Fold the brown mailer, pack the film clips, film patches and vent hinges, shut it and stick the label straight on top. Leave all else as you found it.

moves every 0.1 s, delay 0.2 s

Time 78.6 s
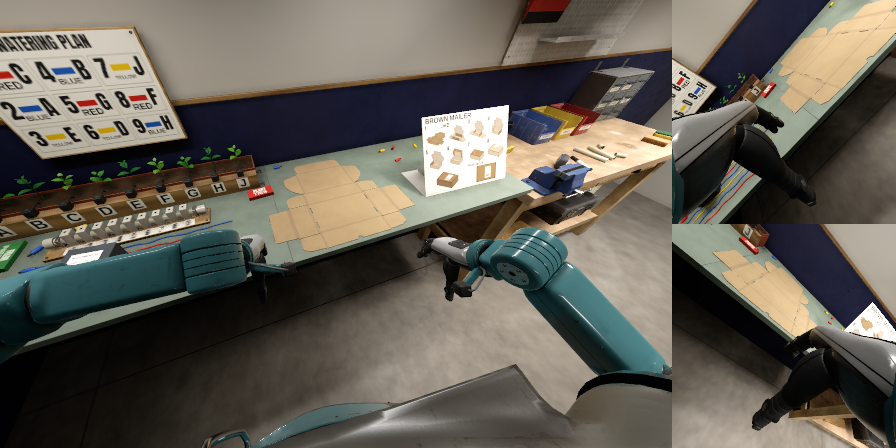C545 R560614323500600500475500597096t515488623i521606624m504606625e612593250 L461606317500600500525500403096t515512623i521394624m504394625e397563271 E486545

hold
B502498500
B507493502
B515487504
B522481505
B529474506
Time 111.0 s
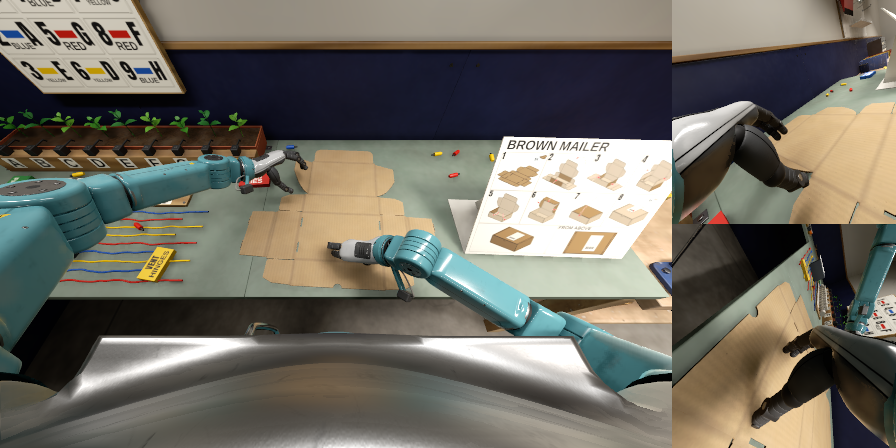C557 R513637316503590543401497514096t516489623i521601626m504606625e596599256 L471623372556583510449543425067t515495625i521412625m504412626e403563294 E500557

Rt513514503 L499502505523513512500
L499502505523513512500
Rt513513503 L499502504523513512500
L499502505523512512500
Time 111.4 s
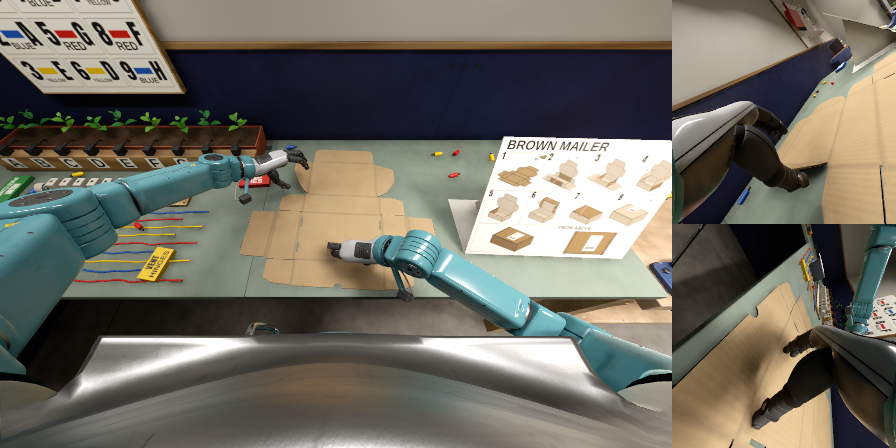C557 R513637316503590543401496514096t516489623i521601625m504606625e596599256 L470623375545584530429554454067t515495625i521412625m504412626e405567293 E500557

L499503505523512512500
L499503505523513512500
Rt513512503 L498503504519511510500
L499501503511506506500
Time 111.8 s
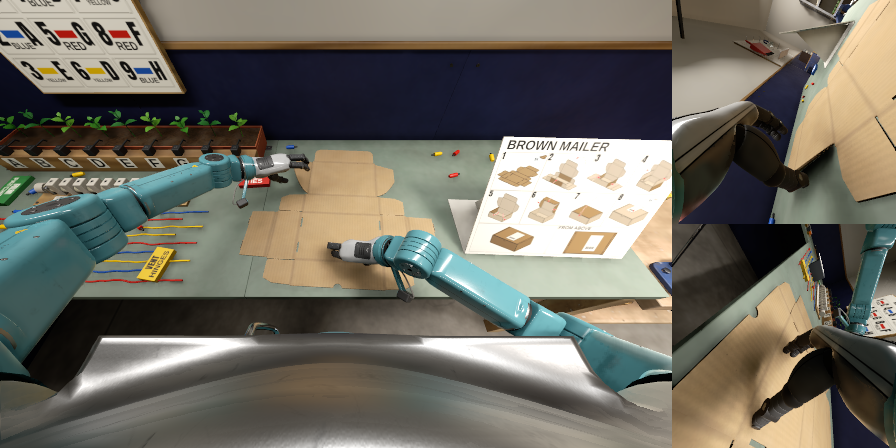C557 R513637316503590543401496515096t515488623i521601625m504606625e596599256 L469624378537577553413548491067t515495625i521412625m504412626e407571292 E500557

L500501502
L500501501500500500500
hold
hold
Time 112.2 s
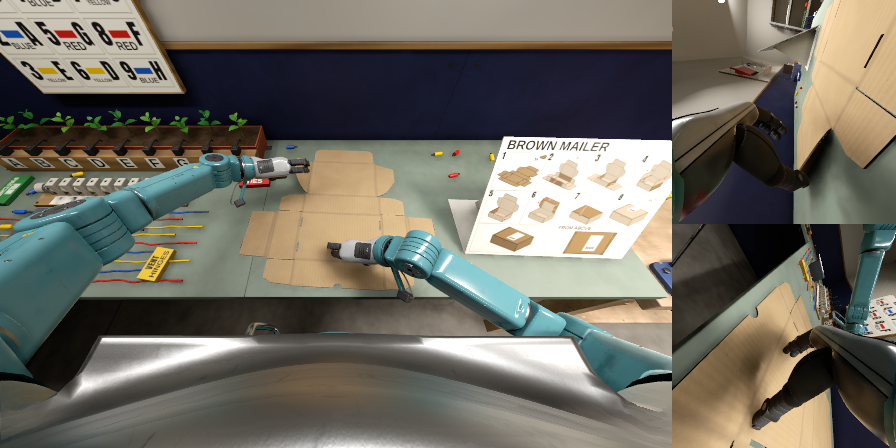C557 R513637315503590543401496515096t515488623i521601625m504606625e596599256 L469624379536571561409542504067t515495625i521412625m504412626e408571292 E500557

Rt514511503
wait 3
Rt513510502 L504507506t500497500i500505500m500505500
L508513511
L511516514t500497500i500505500m500505500
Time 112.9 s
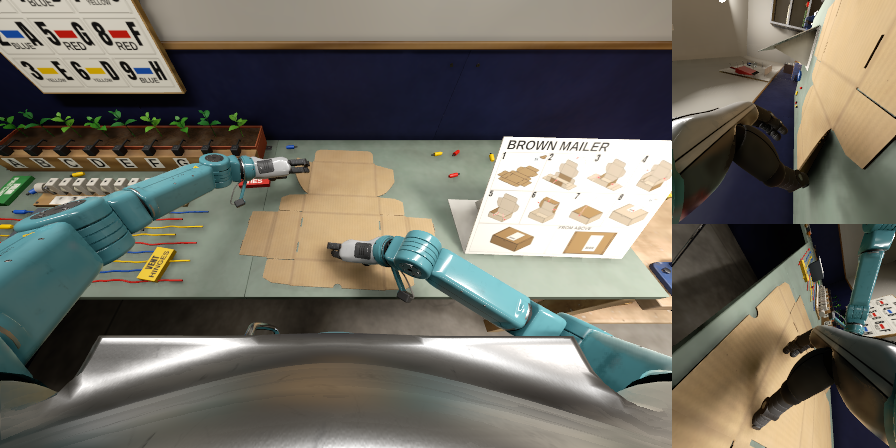C557 R513637315502590543401496514096t515488623i521601626m504606625e596599256 L469624379536571560409542504067t515495625i521412625m504412626e409572293 E500557

L510514513t500497500i500505500m500505500
Rt514510503 L507509508t500497500i500505500m500505500
Lt500497500i500505500m500505500
Lt500497500i500505500m500506500
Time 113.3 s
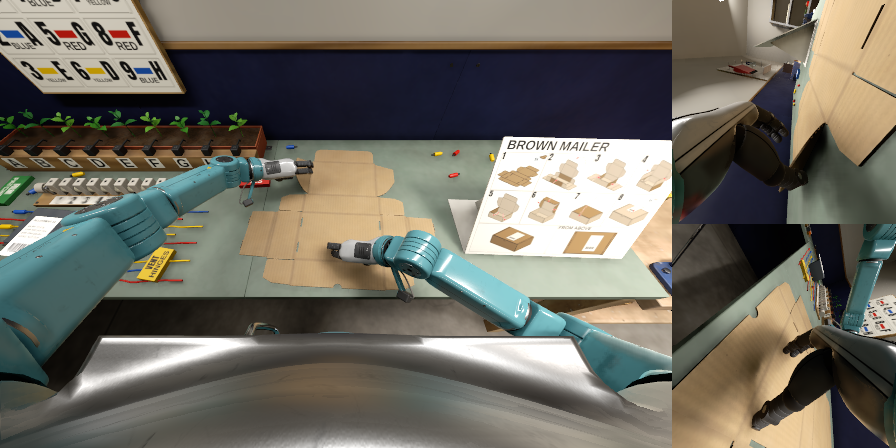C557 R513637315503590542401496514096t515488623i521600626m504606625e596599256 L473630383536571560410543504057t515491625i521419625m504419626e421574297 E500557

Ri502490502 Lt500497500i500505500m500506500
Lt500496500i500505500m500506500
Lt500496500i500505500m500506500
Lt500495500i500505500m500506500
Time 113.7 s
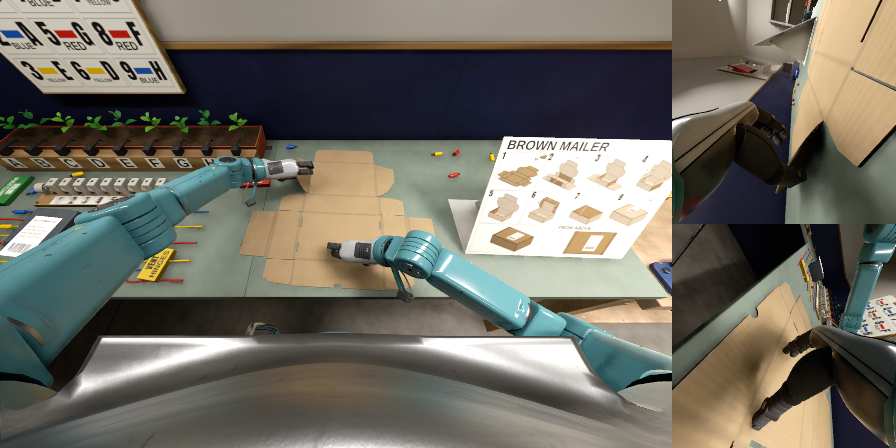C557 R513637315502590543401496514096t515488623i521600626m504606625e596599256 L473630384536571560409542504048t515488625i521425625m504426626e421574297 E500557

Lt500495500i500505500m500506500
Lt500494500i500505500m500506500
Rt513509502i503489502 Lt500494500i500505500m500506500
Lt500494500i500505500m500506500
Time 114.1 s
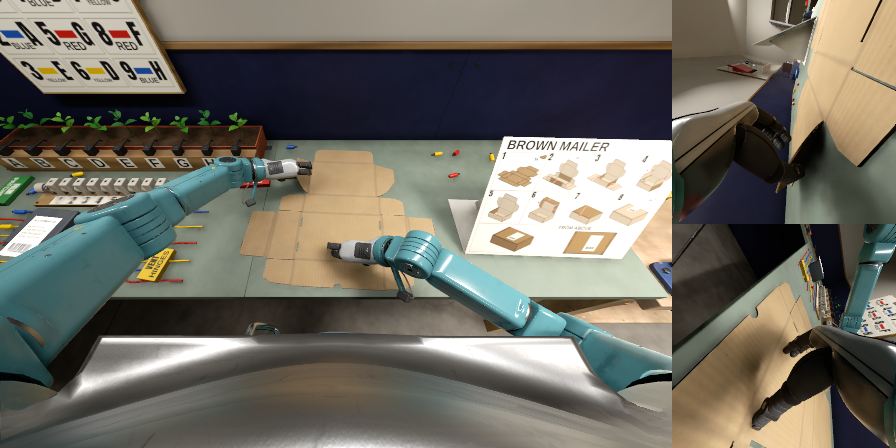C557 R513637315502590543401496514096t515488623i521600626m504606625e596599256 L473630384536571560409542504034t515482625i521432625m504434626e421574297 E500557

Rt513509502 Lt500494500i500505500m500506500
Rt513509502 Lt500498499i500505500m500506499
Ri502490502 Li500505500m500506499
Li500505500m500506500
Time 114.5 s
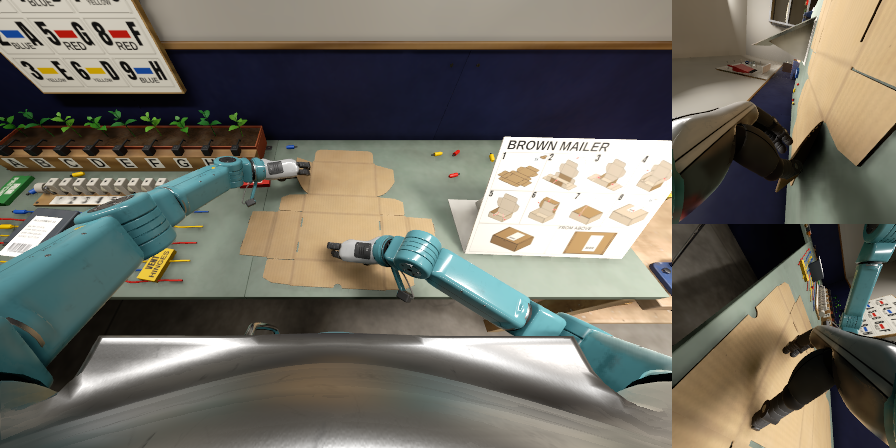C557 R513637316502590543401496515096t516487623i521600626m504606625e596599256 L473630384536571560409542504021t516476625i521438625m504441626e421574297 E500557

Li500505500
Rt513510503 Li500505500m500504500
Li500506500
Lt500497500i500502499m500501499
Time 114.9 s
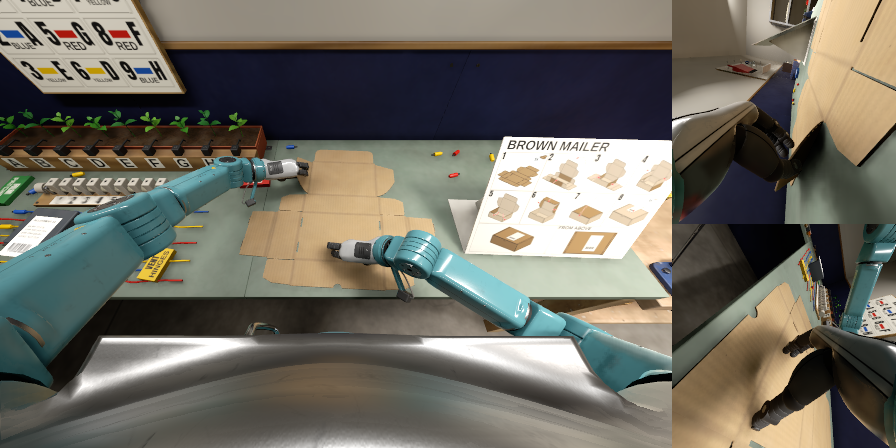C557 R513637316502590543401496515096t515487623i521600626m504606625e596599256 L473630384536571560409542504015t516476624i521444626m504448626e421574297 E500557

L500499501500501501500t500491499i500504498m500502499
L501490498501504503500t501484497i499507496m500504498
L502480493502506506500t501481494i499510495m500506497
L502474489504506508500i499507497m500504498
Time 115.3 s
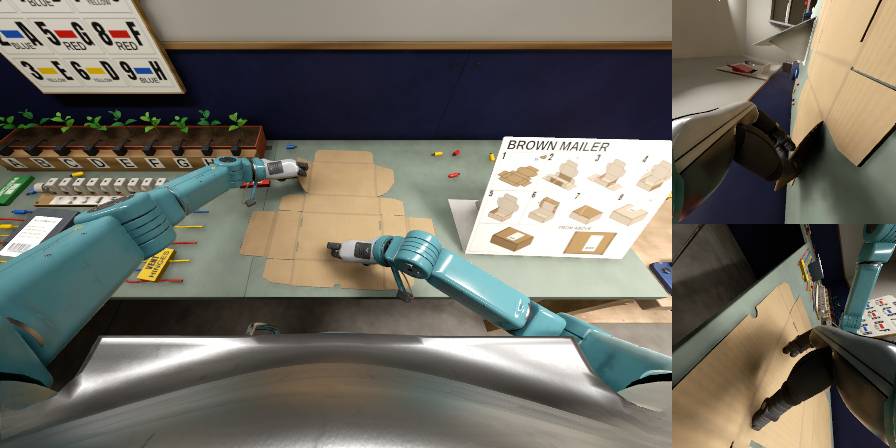C557 R513637316502590543401495515096t515488623i521600626m504606625e596599256 L473629384536572560409541505007t516472624i521449624m504451624e419573297 E500557

Rt512509502 L502475487505505510500t501489497i500507498m500504499
L503476484505503510500t501488497i500508497
L503478481505502509500t501487496i500509496m501504498
L503480479505501508500t501483495i499510496m501506498
